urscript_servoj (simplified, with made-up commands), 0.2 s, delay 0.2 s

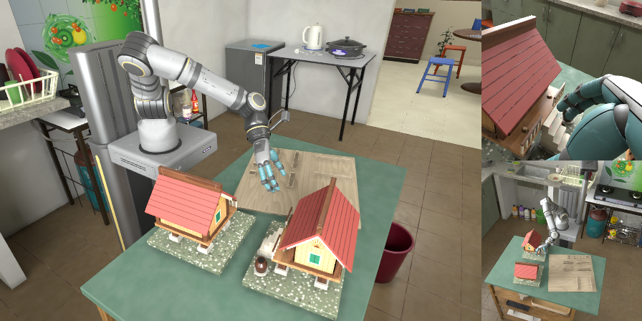R joints 55 41 72 117 78 -66 -21, 549 -50 184, 55 10 -83, 19 -98 0, 62, tips 13 2 105, 18 76 106, 3 77 106. Torso joints 582. Base. Camera 813 -649 641, -46 72 -52, 84 54 -1
servoj([0.9675, 0.7195, 1.2600, 2.0365, 1.3555, -1.1432, -0.3658])
rq_move(58)
set_thumb([0.013, 0.002, 0.105])
set_index([0.018, 0.076, 0.106])
set_middle([0.003, 0.077, 0.106])
set_torso([0.582])
set_base([0.000, 0.000, 0.0000])

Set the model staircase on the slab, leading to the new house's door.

servoj([0.9630, 0.7076, 1.2751, 2.0333, 1.3784, -1.1526, -0.3732])
rq_move(57)
set_thumb([0.013, 0.001, 0.105])
set_index([0.018, 0.077, 0.106])
set_middle([0.004, 0.076, 0.106])
